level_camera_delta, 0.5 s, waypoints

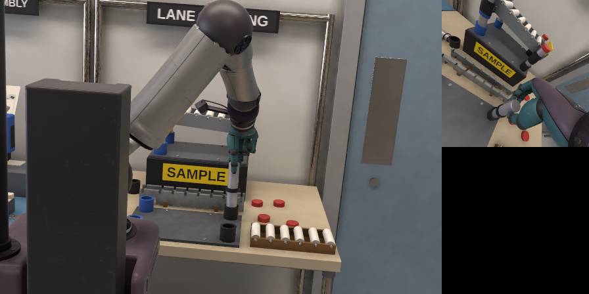R 64 395 1429, 1 100 1, 7 -1 100, 21, tips 15 29 124, 23 65 125, 6 64 125, -10 43 56, -22 42 51. Camera 1408, 2 23 97, 100 -7 0

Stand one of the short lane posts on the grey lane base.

R500527500500500500485t501513496i499494498m500494497r500500500l500500500
